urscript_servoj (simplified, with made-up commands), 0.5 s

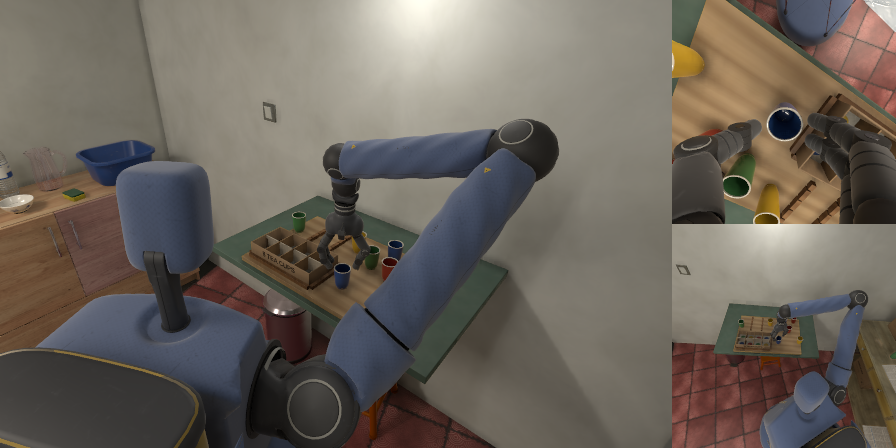R joints 138 34 -122 121 -68 32 80, 628 -155 114, 0 0 -100, -4 100 0, 59, tips 0 -41 177, 15 40 178, -15 40 178. Torso joints 523. Camera -330 -344 803, 85 19 -49, 23 -97 2
servoj([2.4118, 0.5879, -2.1243, 2.1167, -1.1870, 0.5531, 1.4007])
rq_move(157)
set_thumb([0.000, -0.041, 0.177])
set_index([0.015, 0.040, 0.178])
set_middle([-0.015, 0.040, 0.178])
set_torso([0.523])

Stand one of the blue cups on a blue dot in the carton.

servoj([2.3980, 0.5872, -2.1380, 2.1311, -1.1662, 0.5260, 1.4158])
rq_move(156)
